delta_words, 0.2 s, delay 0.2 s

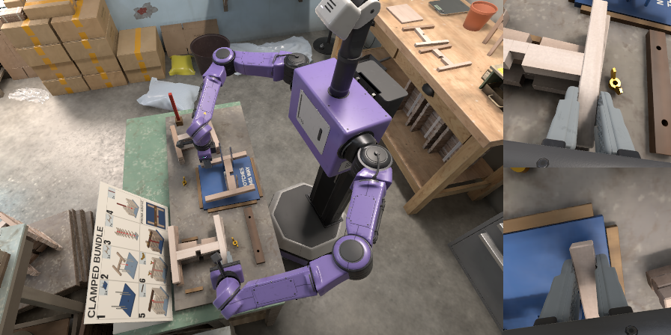R -207 972 679, 0 100 0, -20 0 98, 22. L -111 949 271, -19 67 72, 97 0 25, 21. Base. Camera 1042, -2 83 56, 100 2 0

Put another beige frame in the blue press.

R down 26 tipaway 0 close 22 L up 24 close 21 B500500500
